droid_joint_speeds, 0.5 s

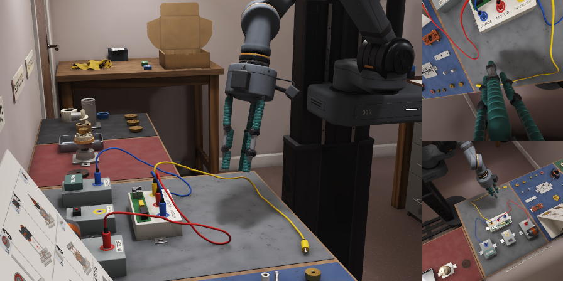R joints 7 68 28 105 13 37 -35, 385 -435 130, 27 -23 -94, -90 -39 -16, 36. Torso joints 780. Base. Camera 1368 -727 487, -93 22 -29, 23 97 -1

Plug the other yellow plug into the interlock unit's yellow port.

[-0.43, 0.59, 0.11, 0.19, 1.12, 0.06, -0.66, 0.72, 0.001, 0.000, 0.000, 0.000]
